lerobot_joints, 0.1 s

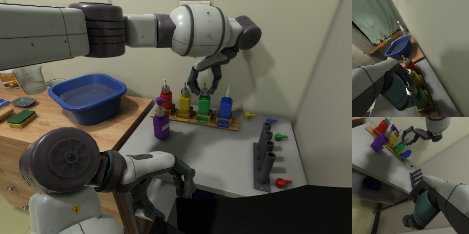R joints 16 -4 -52 138 -67 -115 19, 377 -18 911, 0 -39 -92, 95 -29 12, 50, tips 22 23 154, 30 93 155, 6 93 154. L joints 105 8 -90 52 65 -116 147, 862 76 943, 1 -1 -100, 28 -96 1, 34, tips 21 -31 153, 30 -85 155, 6 -85 154. Torso joints 479. Base. Camera 163 -145 1306, 74 37 -57, 44 -90 -2
{"right_j1.pos": 16.3, "right_j2.pos": -4.5, "right_j3.pos": -52.0, "right_j4.pos": 138.2, "right_j5.pos": -67.2, "right_j6.pos": -115.0, "right_j7.pos": 19.2, "right_grip.pos": 42, "right_thumb_x.pos": 21.5, "right_thumb_y.pos": 23.1, "right_thumb_z.pos": 153.6, "right_index_x.pos": 29.7, "right_index_y.pos": 93.0, "right_index_z.pos": 154.6, "right_middle_x.pos": 5.9, "right_middle_y.pos": 93.3, "right_middle_z.pos": 154.2, "left_j1.pos": 104.6, "left_j2.pos": 7.9, "left_j3.pos": -89.6, "left_j4.pos": 52.1, "left_j5.pos": 64.8, "left_j6.pos": -115.7, "left_j7.pos": 147.5, "left_grip.pos": 28, "left_thumb_x.pos": 21.1, "left_thumb_y.pos": -31.0, "left_thumb_z.pos": 153.4, "left_index_x.pos": 30.1, "left_index_y.pos": -84.9, "left_index_z.pos": 154.7, "left_middle_x.pos": 6.2, "left_middle_y.pos": -85.2, "left_middle_z.pos": 154.4, "t1.pos": 479.1, "forward.pos": 0.0, "left.pos": 0.0, "turn_left.pos": 0.0}

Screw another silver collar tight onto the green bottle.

{"right_j1.pos": 16.2, "right_j2.pos": -4.5, "right_j3.pos": -52.0, "right_j4.pos": 138.2, "right_j5.pos": -67.2, "right_j6.pos": -115.0, "right_j7.pos": 19.2, "right_grip.pos": 42, "right_thumb_x.pos": 21.6, "right_thumb_y.pos": 23.1, "right_thumb_z.pos": 153.7, "right_index_x.pos": 29.7, "right_index_y.pos": 92.5, "right_index_z.pos": 154.7, "right_middle_x.pos": 5.9, "right_middle_y.pos": 93.5, "right_middle_z.pos": 154.3, "left_j1.pos": 104.8, "left_j2.pos": 7.9, "left_j3.pos": -90.1, "left_j4.pos": 52.1, "left_j5.pos": 65.3, "left_j6.pos": -115.5, "left_j7.pos": 147.4, "left_grip.pos": 28, "left_thumb_x.pos": 21.4, "left_thumb_y.pos": -31.0, "left_thumb_z.pos": 153.3, "left_index_x.pos": 30.1, "left_index_y.pos": -83.4, "left_index_z.pos": 154.7, "left_middle_x.pos": 6.2, "left_middle_y.pos": -84.3, "left_middle_z.pos": 154.4, "t1.pos": 479.3, "forward.pos": 0.1, "left.pos": 0.0, "turn_left.pos": 0.0}
